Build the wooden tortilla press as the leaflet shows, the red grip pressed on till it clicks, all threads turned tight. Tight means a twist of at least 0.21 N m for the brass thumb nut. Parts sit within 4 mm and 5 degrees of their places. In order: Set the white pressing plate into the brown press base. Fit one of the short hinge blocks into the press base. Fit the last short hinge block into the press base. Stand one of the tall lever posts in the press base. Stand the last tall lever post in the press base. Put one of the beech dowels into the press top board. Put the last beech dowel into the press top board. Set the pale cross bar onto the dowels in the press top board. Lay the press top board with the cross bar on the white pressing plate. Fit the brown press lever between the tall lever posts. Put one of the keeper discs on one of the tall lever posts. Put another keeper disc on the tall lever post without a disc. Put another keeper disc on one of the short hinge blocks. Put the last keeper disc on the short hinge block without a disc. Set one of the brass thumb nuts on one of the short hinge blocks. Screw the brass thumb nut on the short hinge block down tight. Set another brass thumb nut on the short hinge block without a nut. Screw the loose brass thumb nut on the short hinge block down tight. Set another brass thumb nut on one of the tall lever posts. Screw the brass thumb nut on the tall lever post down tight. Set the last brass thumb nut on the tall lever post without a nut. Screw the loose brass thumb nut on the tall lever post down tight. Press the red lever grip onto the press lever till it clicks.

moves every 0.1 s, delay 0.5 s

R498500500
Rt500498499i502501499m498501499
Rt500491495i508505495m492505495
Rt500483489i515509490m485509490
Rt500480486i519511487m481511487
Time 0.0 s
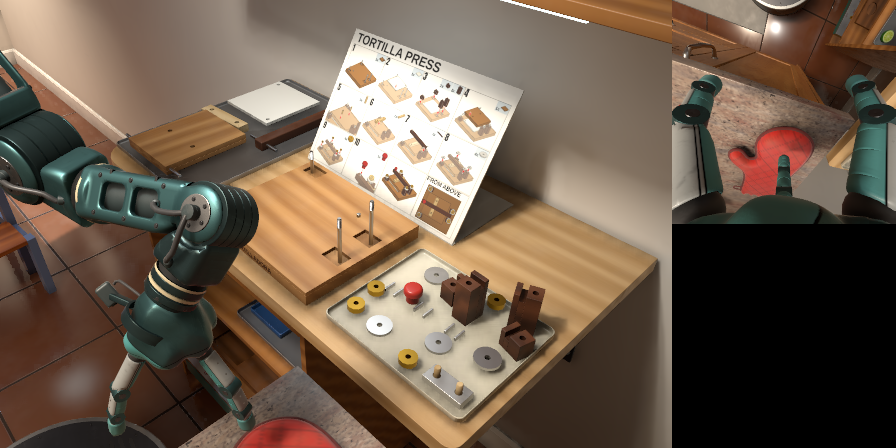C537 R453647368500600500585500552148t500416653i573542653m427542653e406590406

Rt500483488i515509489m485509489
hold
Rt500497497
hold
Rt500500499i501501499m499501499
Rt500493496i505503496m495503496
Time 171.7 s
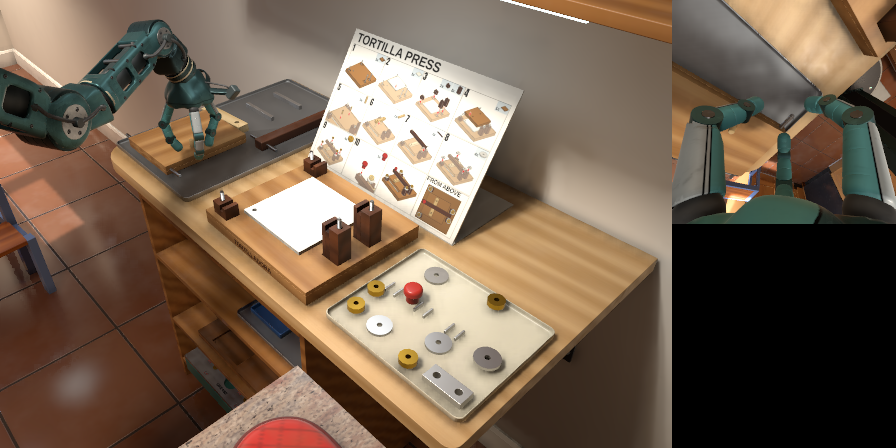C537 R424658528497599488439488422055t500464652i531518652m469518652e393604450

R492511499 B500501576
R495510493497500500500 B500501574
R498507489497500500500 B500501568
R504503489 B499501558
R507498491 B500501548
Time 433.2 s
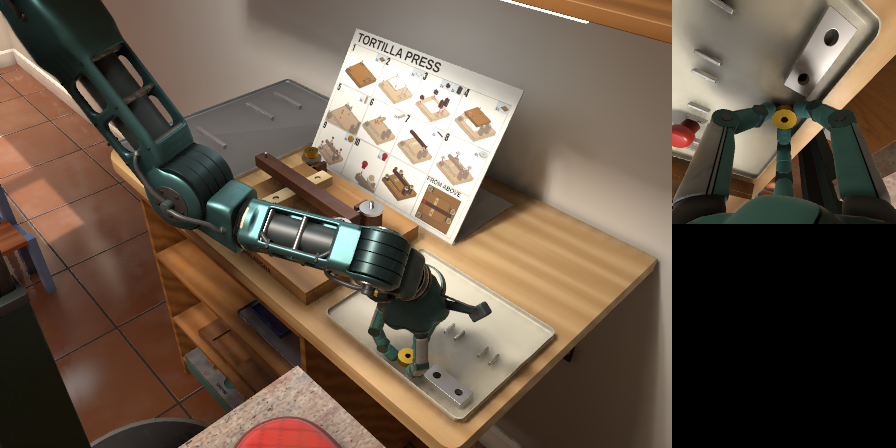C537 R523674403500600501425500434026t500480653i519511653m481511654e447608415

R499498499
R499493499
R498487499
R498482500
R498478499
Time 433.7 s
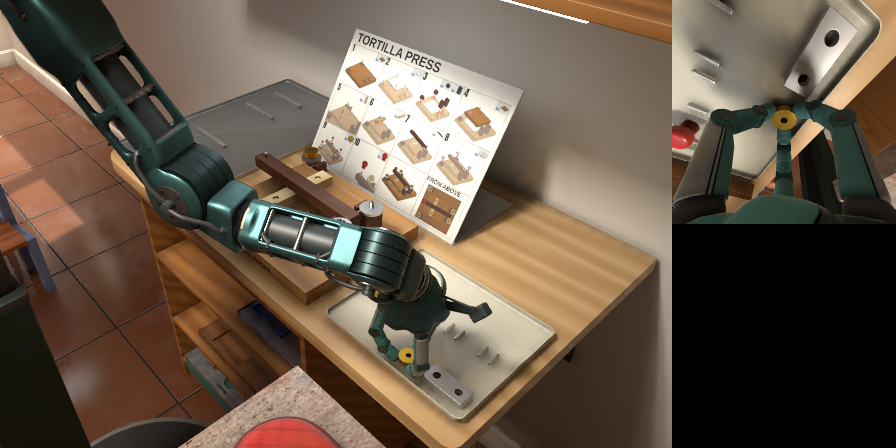C537 R523674403500600501425500434024t500480652i518510652m483510652e447608415

R499468499
R499458499
R499451501500499500500
R497450504500498500500
R494457516500494500500
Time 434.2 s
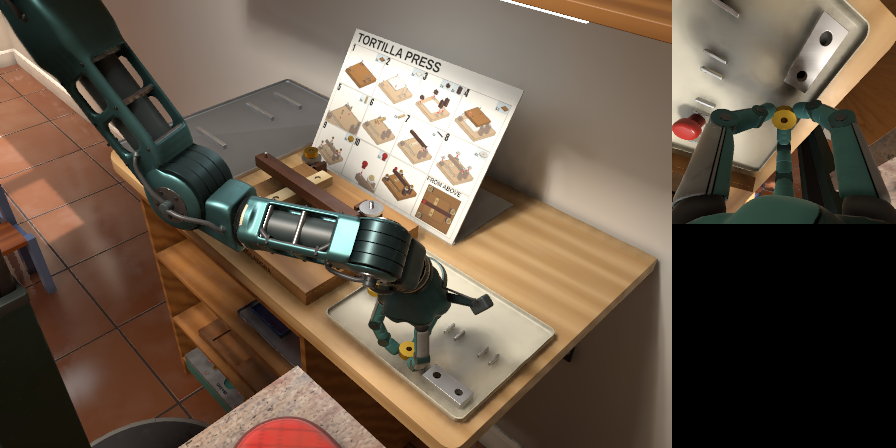C537 R523669403500600500425500434024t500480652i518510652m483510652e447609415

R490467531500490501500
R486482543501486501500
R484494549501484501500
R484500551500483501500
R484501551500483500500
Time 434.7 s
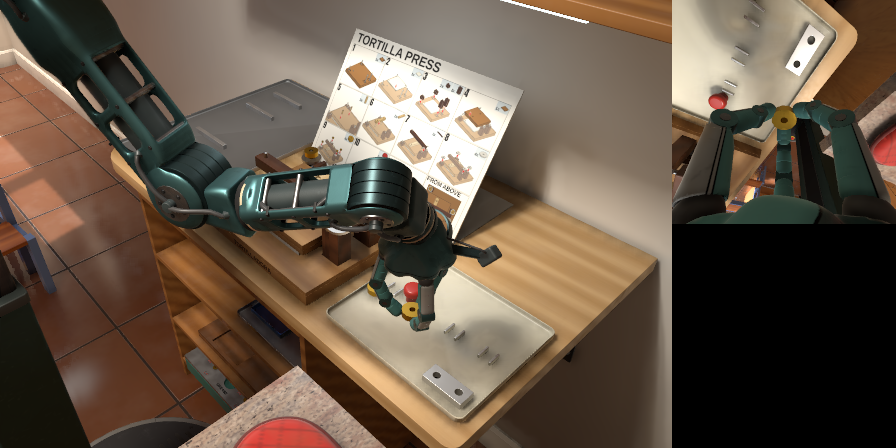C537 R523648404501600500426501433024t500480652i518510652m483510652e448607415

R485500551501483500500
R484501550501483500500
R484500550501483500500
R484501549501483501500
R486500545501485501500
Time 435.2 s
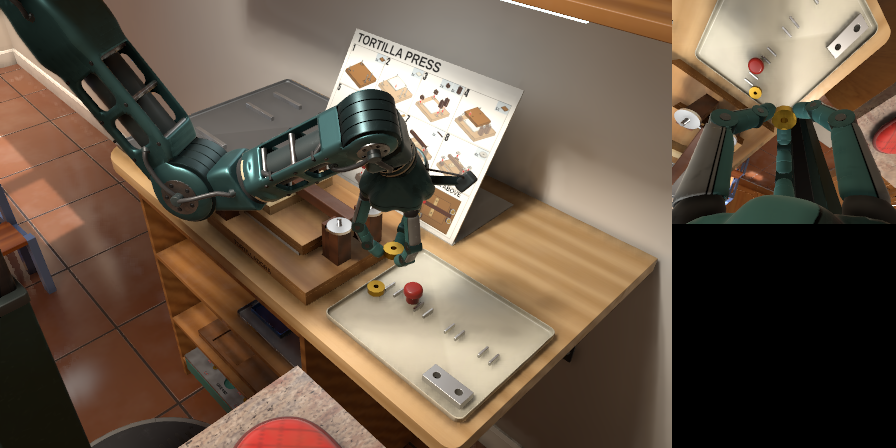C537 R517639425500600500445500417024t500480652i518510652m483510652e447610423

R488502537500487500500
R492506523501492500500
R496509510501496500500
R498508502
R499505500
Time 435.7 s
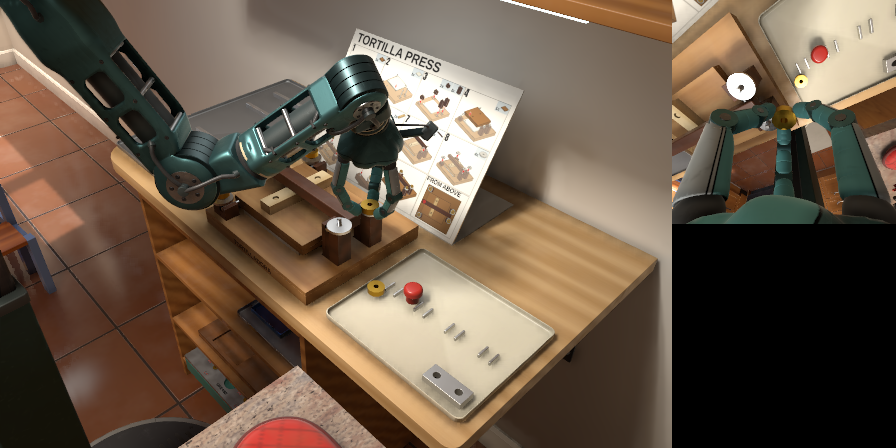C537 R510639452500600500472500404024t500480652i518510652m483510652e444613434

hold
R499501499
hold
Ri489492494m512493494
Ri489492494
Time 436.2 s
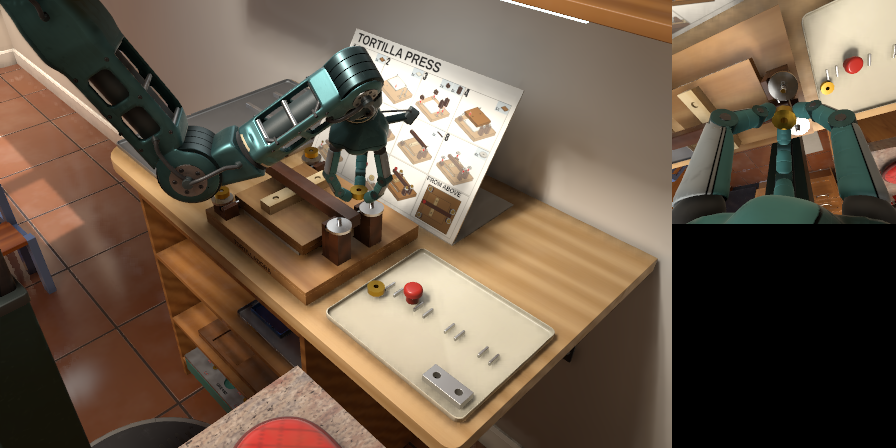C537 R507641464500600500485500401024t500480652i518510652m483510652e442614438

Ri489492494
Ri489492494
Ri489492494m512492494
R502501501i489492494m512492494
R509503503i489492494m512492494
R513504504i489492495m512492494
R511506504500499501500i489492495m512492494
R506507503501500501500t500510496i489492494m512492494
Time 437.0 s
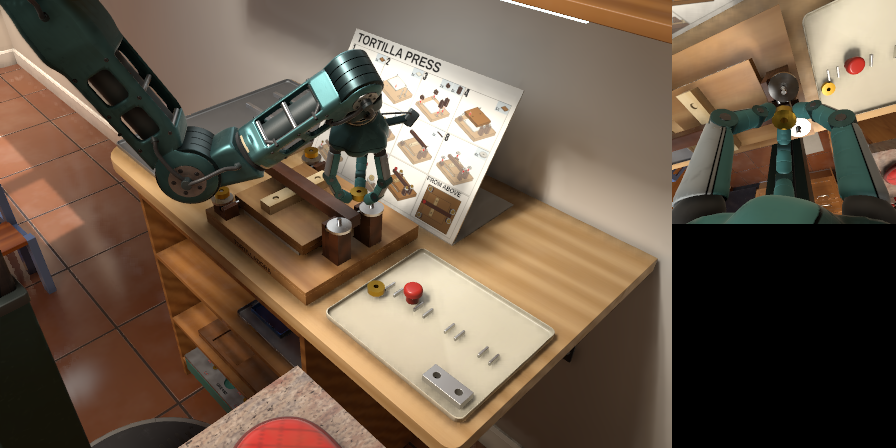C537 R507642464500600500485500401024t500480652i518510652m483510652e442614438

R502506501501503500500i489492494m512492494
R499505499500507499500i489492494m511492494
R498504498500510499500i489492494m512492494
R498502499500511500500i489492494m512492494
R498502499500512500500i489492494m511492494
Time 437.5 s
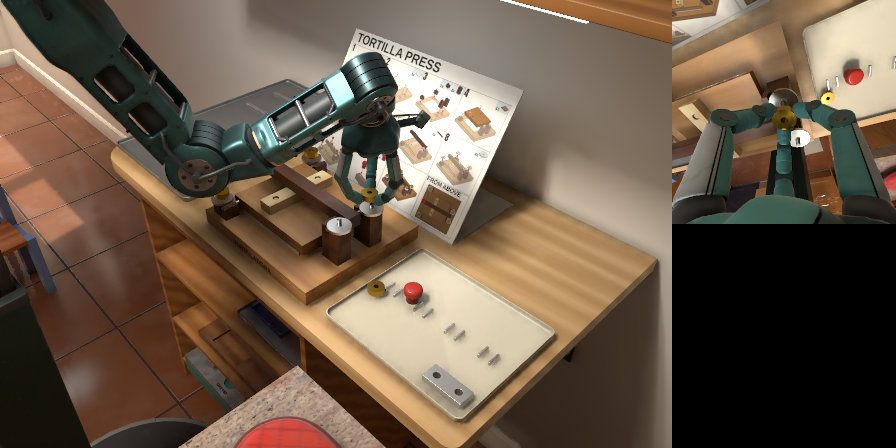C537 R512644466499600500486500401024t500480652i518510652m483510652e445612439

R498503499500512500500i489491494m511492494
R498503499501512500500i489491494m511492494
R498502499500511500500i489491494m511492494
R497501499500509500500i489491494m511492494
R498502499500506500500i489491494m511492494
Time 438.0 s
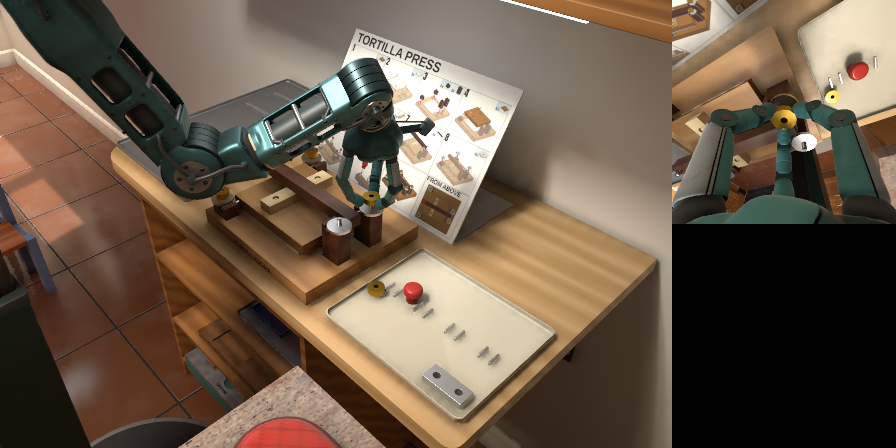C537 R512646466499600501472500404023t500480652i518510652m483510652e444613440

Ri489491494m511492494
Ri489491494m511492494
Ri489491495m511492495
Ri489491495m511492495
Ri489491494m511492494
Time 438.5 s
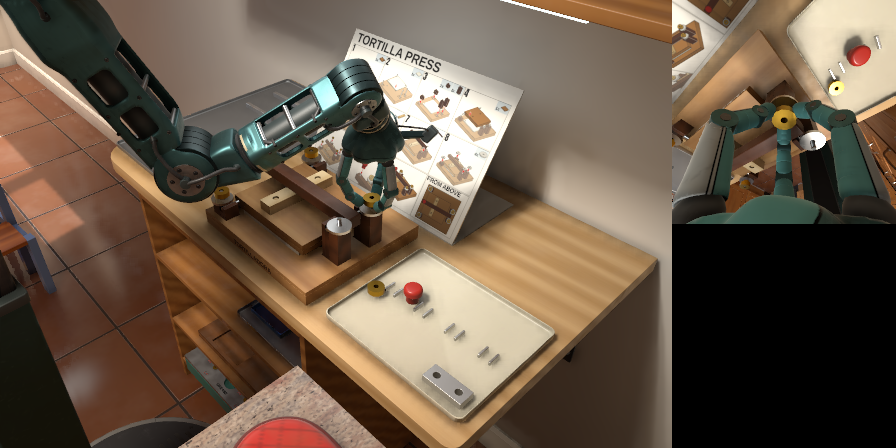C537 R512647466500600501454501411023t500480652i518510652m483510652e441615440

Ri489491494m511492494
Rt500505498i494495497m506496497
Rt500501500i500500501m500500501
Rt500499500i501500500m499500500
Rt500498500i501501500m499501500
Rt500498499i501501499m498501499
hold
Rt500499500
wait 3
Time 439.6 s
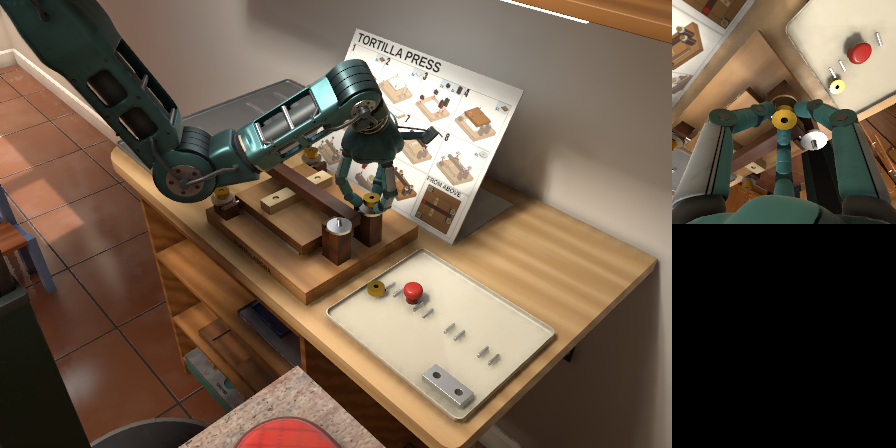C537 R512647466499600501453500412027t500478652i520511653m482511653e440615440

R499496498
R498489498
R494486499m499500500
R488489499
R483495499500500500500
R484498499
R488500498499500500500
hold
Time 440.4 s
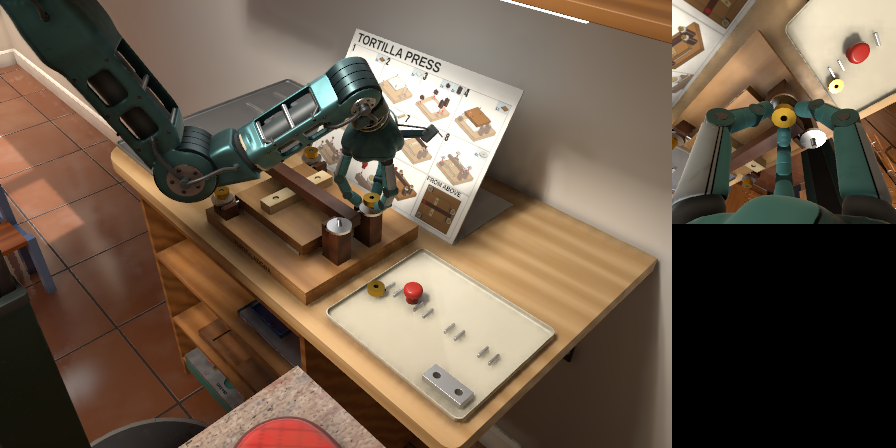C537 R512646466499600501453500412030t500477652i520512652m480512652e441615440

hold
hold
hold
R499500499
hold
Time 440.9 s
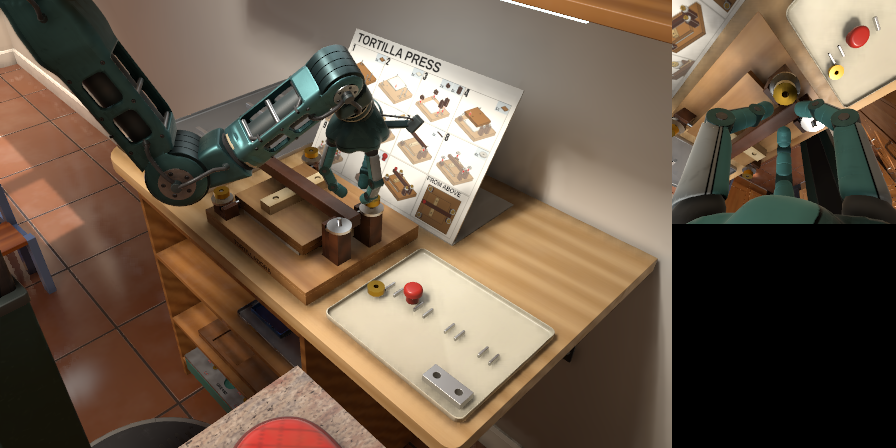C537 R506642466500600500453500412030t500477652i520512652m479512652e437617440

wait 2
R500501498t500511502i492496501m508496501
hold
Rt500513500i492496501m508496501
Ri491495499m509495499
hold
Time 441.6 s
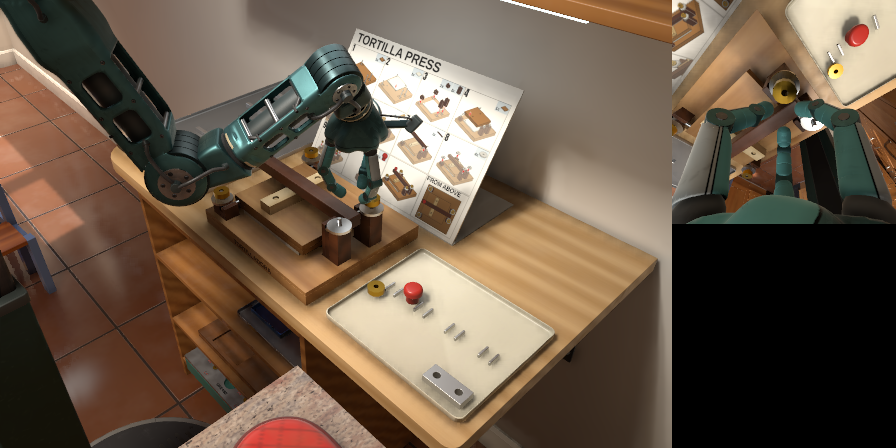C537 R506642466500600500453500412030t500477652i520512652m479512652e437617440

Rt500501499
hold
hold
hold
R498502503
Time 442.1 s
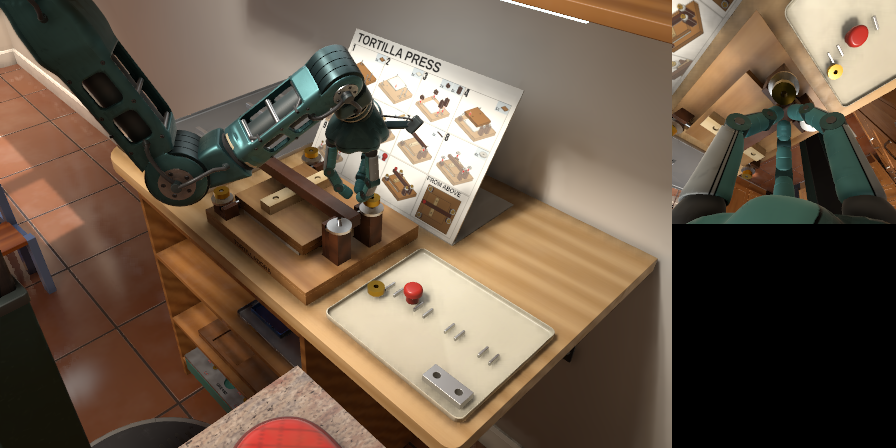C537 R506642466500600500453500412006t500491653i510506653m489506653e437616440

R498505509
R502507514
R507506515
R514504510
R519502503
R519501496
R516501492
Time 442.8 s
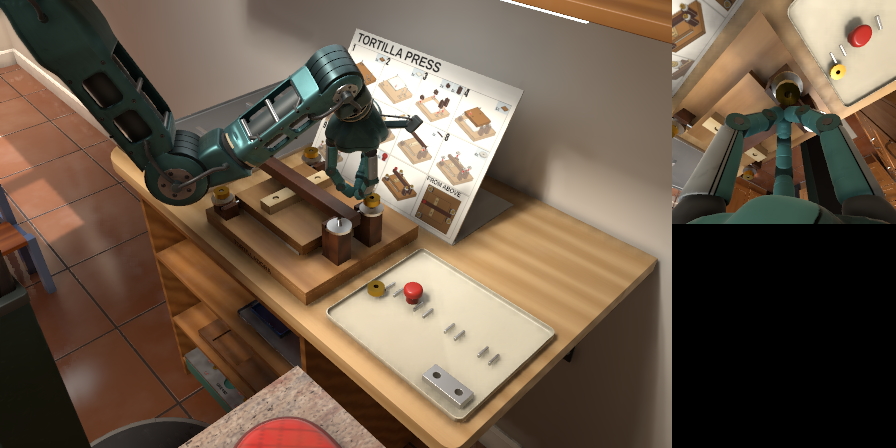C537 R506643468500600500453500412002t500491653i508505653m492505653e437617441

R514501489
R511501487
R509501485
R506501481
R500501479500500500500
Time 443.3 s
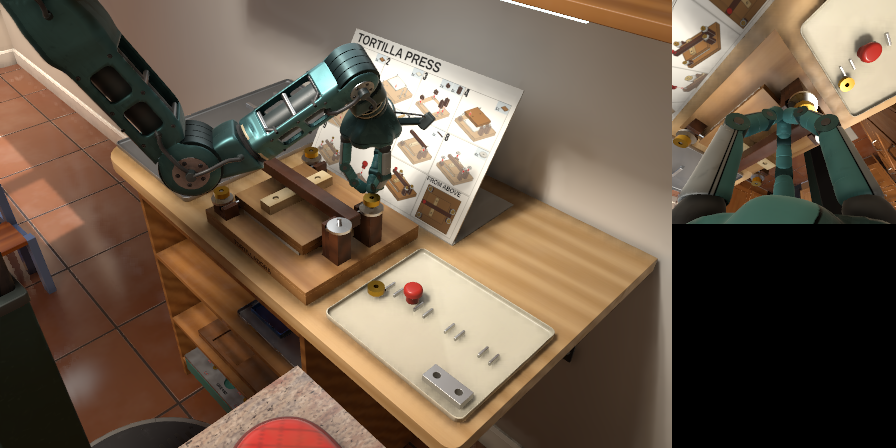C537 R512645473500600500453500412000t500490653i505503651m491505653e442614443

R494502479
R489502483
R485502487
R483502491m499501501
R483501493
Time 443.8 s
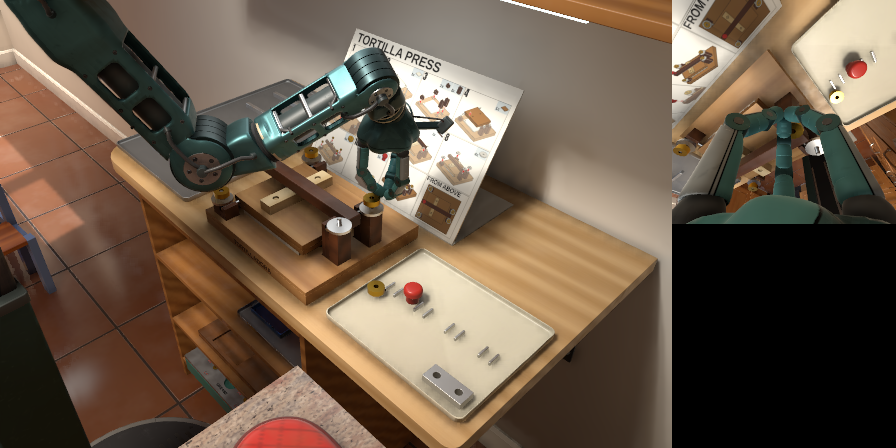C537 R519645469500600500453500412001t500490653i508505653m494503652e446611441

R482501495
R479502500t500502500
R477502507
R481500514t500500501
R488500517t500498501
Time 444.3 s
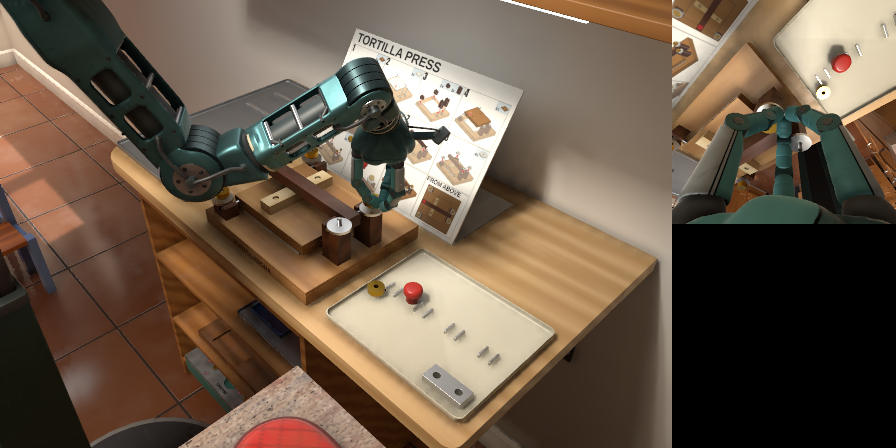C537 R515645461501600500453500412001t500490653i508505653m494503652e443614438

R495502518t500497501
R500503515
R502503514
R505501513
R510501514
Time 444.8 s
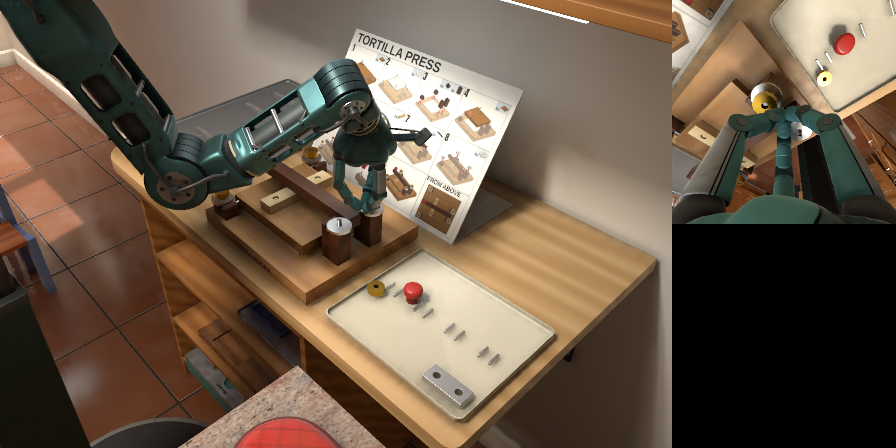C537 R508645461500600500452500412000t500494652i508505653m492505653e437616438

R515501510
R518502504
R516502497
R514501492t500501499
R512501489
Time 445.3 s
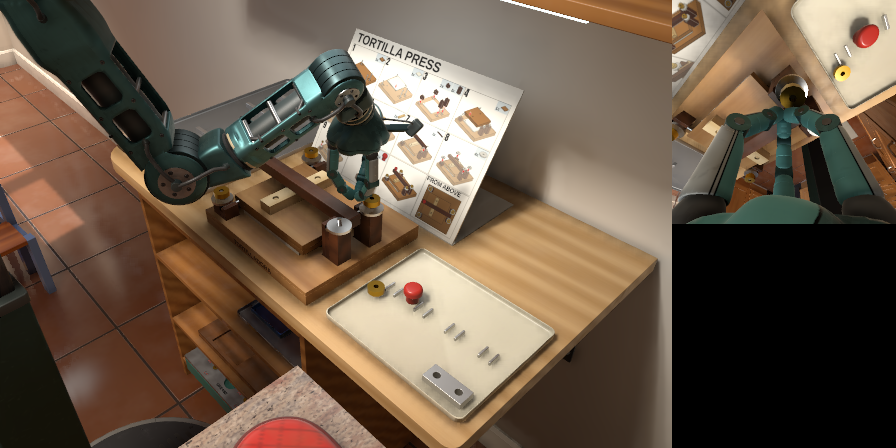C537 R506645469499600500453500412001t500491653i506504652m492505653e437616441

R511501488
R510501485t500501500
R507501482
R501501479m499500500
R494501479
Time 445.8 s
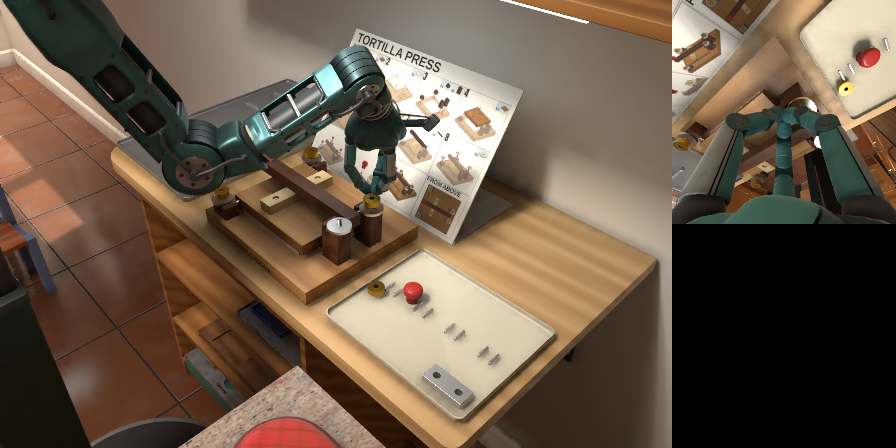C537 R514645472500600500453500412000t500491653i506503652m492505653e443613443

R488502482
R485502487
R483502491i498499499m499501501
R483501493
R482502495
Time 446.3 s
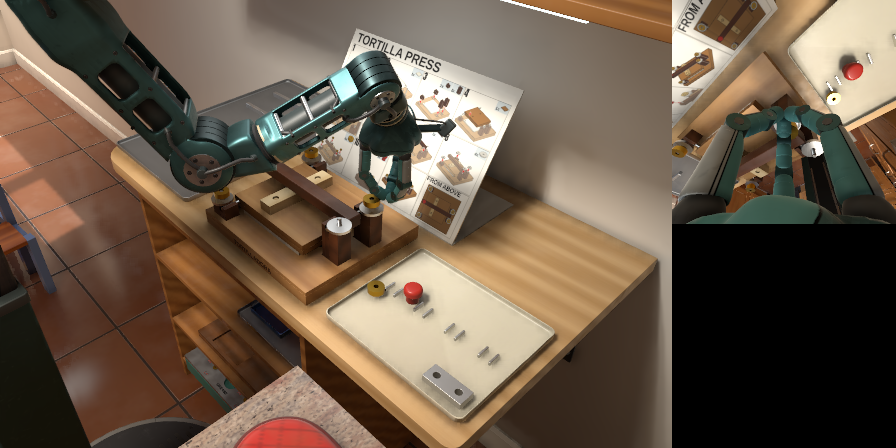C537 R519645467500600500453500412000t500491653i508505653m494503652e446612440

R479502500t500502499
R477502507t500504498
R481500514t500501499
R489500517t500499500
R496502516t500496501
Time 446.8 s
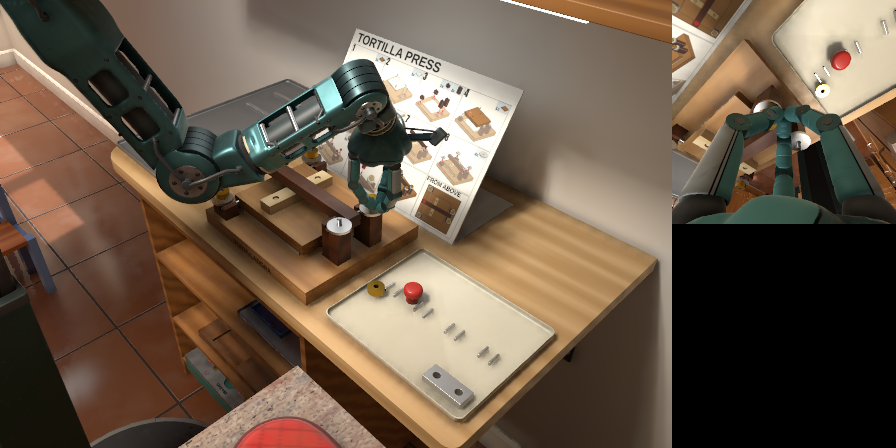C537 R514645460501600500453500412001t500490653i508505653m493504652e442614438

R500503515t500496502
R502503514
R505502514
R510501514
R515501510
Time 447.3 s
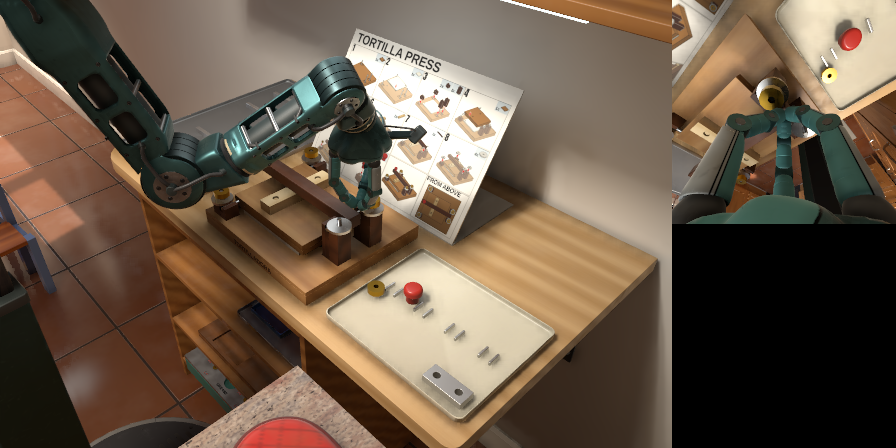C537 R507645463500600500453500412000t500494651i508505653m492505653e437617439

R517501504
R516502497
R514501492
R512501489
R511501488
